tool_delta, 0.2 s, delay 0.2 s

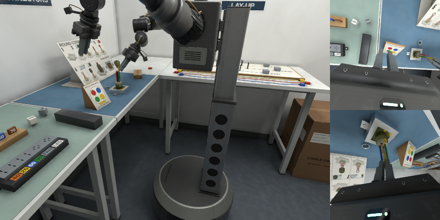R -251 302 1120, -57 75 -35, 52 -1 -85, 5. L -344 157 850, -38 91 15, 36 0 93, 13. Base. Camera 1292, 1 45 89, 100 -1 0

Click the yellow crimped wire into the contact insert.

R506500507500500500495 L500500500500500500501
